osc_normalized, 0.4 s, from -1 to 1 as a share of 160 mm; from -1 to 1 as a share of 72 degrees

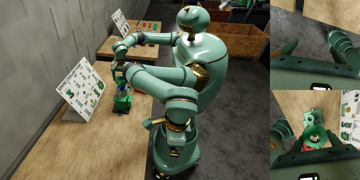R 466 55 252, 0 -1 -100, 100 -5 0, 78. L 205 580 360, 0 0 -100, 0 -100 0, 110. Base. Camera 299 899 853, 7 -78 -63, -99 -10 2

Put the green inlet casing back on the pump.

[0.001, -0.001, -0.101, 0.005, -0.004, -0.002, -0.22, 0.000, 0.000, 0.000, 0.000, 0.000, 0.000, -1.00, 0.000, 0.000, 0.000]
